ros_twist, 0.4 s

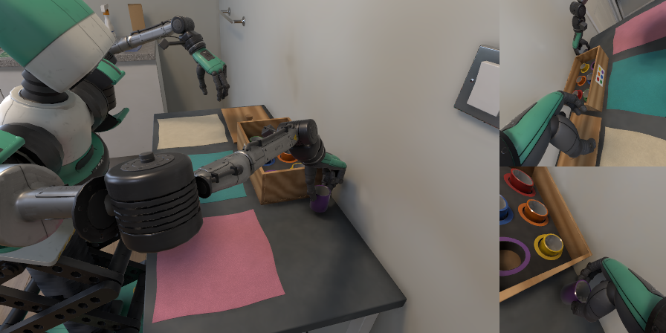R 677 9 848, 10 -12 -99, 77 64 0, 39, tips 15 19 124, 24 72 125, 6 73 125, -10 41 57, -21 41 52. L 393 381 965, 7 8 -99, -77 63 0, 54, tips 15 -12 124, 24 -81 125, 6 -81 125, -10 -41 66, -21 -40 59. Base. Camera 461 -553 1312, 5 82 -56, 100 -5 2

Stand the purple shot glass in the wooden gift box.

right_twist: {linear: {x: -0.014, y: -0.002, z: 0.128}, angular: {x: 0.00, y: 0.02, z: 0.13}}
right_gripper: {position: 0.024}
right_thumb: {thumb_x: 0.002, thumb_y: 0.008, thumb_z: -0.001}
right_index: {index_x: 0.000, index_y: -0.003, index_z: -0.002}
right_middle: {middle_x: 0.000, middle_y: -0.003, middle_z: -0.003}
right_ring: {ring_x: -0.002, ring_y: 0.002, ring_z: -0.002}
right_little: {little_x: -0.001, little_y: 0.002, little_z: -0.003}
left_twist: {linear: {x: 0.000, y: 0.000, z: 0.000}, angular: {x: 0.00, y: 0.00, z: 0.00}}
left_gripper: {position: 0.055}
left_thumb: {thumb_x: 0.000, thumb_y: 0.000, thumb_z: 0.000}
left_index: {index_x: 0.000, index_y: 0.000, index_z: 0.000}
left_middle: {middle_x: 0.000, middle_y: 0.000, middle_z: 0.000}
left_ring: {ring_x: 0.000, ring_y: 0.000, ring_z: 0.000}
left_little: {little_x: 0.000, little_y: 0.000, little_z: 0.000}
cmd_vel: {linear: {x: 0.000, y: 0.000}, angular: {z: 0.000}}
